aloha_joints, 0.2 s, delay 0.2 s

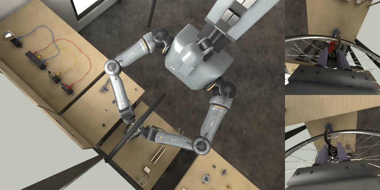R joints 73 22 -96 86 -71 -12 61, 472 -66 108, 0 10 -99, -100 -1 0, 32. L joints 77 23 -101 88 -67 -9 65, 470 73 108, 0 -10 -99, 100 1 0, 32. Torso joints 568. Base. Camera 647 12 1458, -28 -10 -95, -66 74 11
[1.338, 0.393, -1.770, 1.537, -1.176, -0.161, 1.126, 0.34, 1.276, 0.380, -1.673, 1.499, -1.245, -0.206, 1.072, 0.34, 0.568, 0.000, 0.000, 0.000]

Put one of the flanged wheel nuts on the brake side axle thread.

[1.440, 0.481, -1.768, 1.664, -1.230, -0.187, 1.007, 0.34, 1.329, 0.496, -1.686, 1.661, -1.278, -0.264, 0.993, 0.34, 0.568, 0.000, 0.000, 0.000]
